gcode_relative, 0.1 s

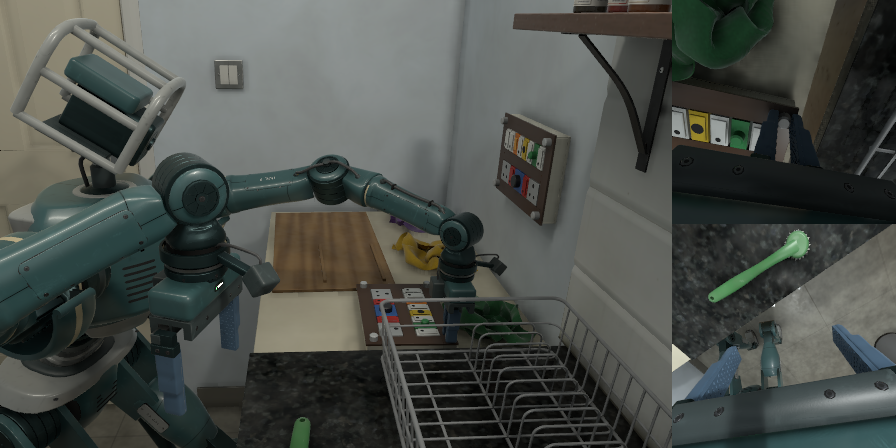R 382 -298 249, 0 0 -100, 0 -100 0, 110. L 623 184 53, -1 0 -100, 32 -95 0, 15. Base. Camera 659 -743 617, -26 90 -36, 96 29 2

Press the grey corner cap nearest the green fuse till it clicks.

T2 G91 G1 X0.0 Y0.1 Z-1.4 A0.0 B0.0 C0.0 S0.0
